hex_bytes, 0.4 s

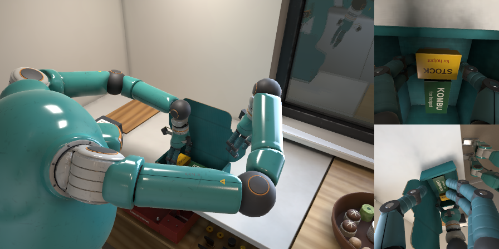R 170 617 770, -19 97 18, -78 -3 -62, 32, tips 0 -25 146, 12 24 147, -12 24 147. L -21 799 921, -1 100 1, 58 0 82, 72, tips 0 47 146, 12 -42 147, -12 -42 147. Base. Camera 847, 0 56 83, 100 -1 0

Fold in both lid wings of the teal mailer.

800800800800800800BDD8008008008008008008008008008008008008008008006228007F38018007DE8018007DE801800800800
